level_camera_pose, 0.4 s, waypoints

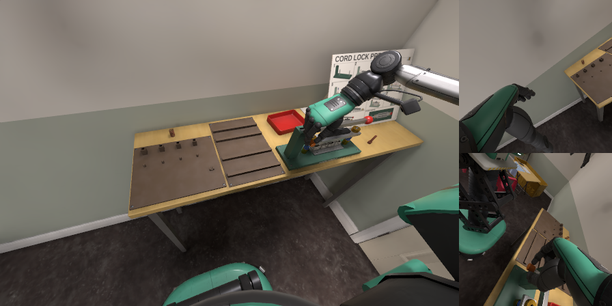R 263 346 345, -1 100 2, -96 0 -28, 9, tips 16 30 124, 16 61 126, 6 45 63, -10 43 56, -22 41 51. L -421 110 83, 0 100 0, 31 0 -95, 96, tips 15 12 123, 21 -106 124, 4 -106 125, -13 -107 122, -28 -104 102. Base. Head -18 42. Camera 480, 4 77 64, 100 -5 0
R566587336499600502404500472009t500500500i500500500m500500500r500500500l500500500 L395527271500600500531500405096t500500500i500500500m500500500r500500500l500500500 B500500500 E500500

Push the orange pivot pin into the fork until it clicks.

R566587336499600502404500472016t499496500i499507500m500499508r500497508l501498506
